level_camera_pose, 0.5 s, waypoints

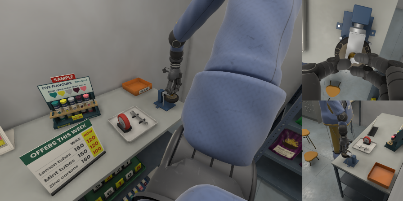R 146 446 751, 1 100 0, 63 0 77, 1, tips 0 -15 159, 15 12 161, -15 6 158. Base. Head -62 34. Camera 579, 0 56 83, 100 0 0
R536612438501600500563500577001t500500500i500500500m500500500 B500500500 E500500

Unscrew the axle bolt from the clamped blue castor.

R537612438500600500563500578034t500486499i500516499m500521502
